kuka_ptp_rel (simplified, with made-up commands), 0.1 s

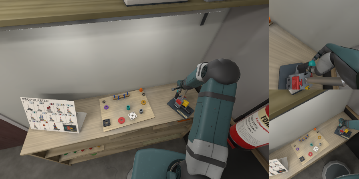R joints 6 48 101 -5 -13, 663 -55 174, 0 -14 -99, 100 8 -1, 10, tips 15 29 124, 15 64 125, 7 44 63. Torso joints 781. Base. Head 11 51. Camera 15 187 927, 61 12 -78, 19 -98 0

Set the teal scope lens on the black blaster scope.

PTP_REL {A1 -0.03, A2 0.02, A3 -0.10, A4 0.13, A5 0.02}
GRIP(0.0)
